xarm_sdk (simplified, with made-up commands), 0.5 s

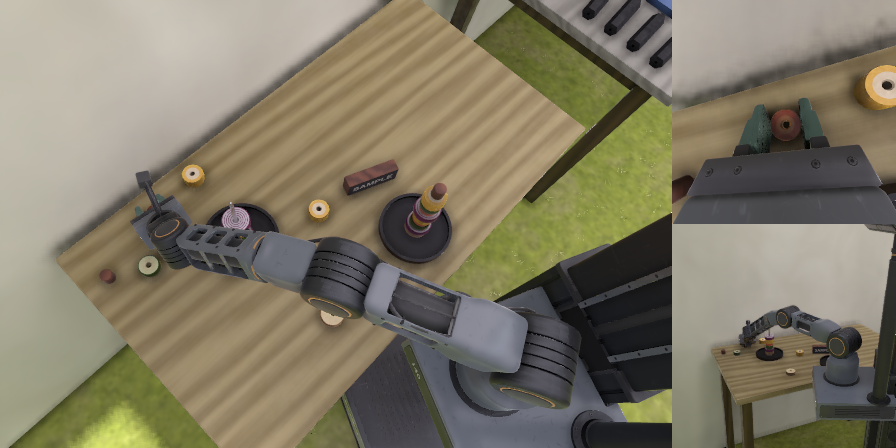R 559 -538 25, 22 -73 -64, -95 -30 1, 36. Base. Camera 420 -54 1000, -20 -31 -93, -93 36 8
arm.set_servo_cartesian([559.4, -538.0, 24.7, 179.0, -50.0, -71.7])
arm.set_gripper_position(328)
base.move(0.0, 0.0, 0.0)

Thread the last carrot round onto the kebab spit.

arm.set_servo_cartesian([555.3, -530.3, 62.4, 178.4, -49.4, -71.8])
arm.set_gripper_position(194)
base.move(0.2, 0.0, 0.0)
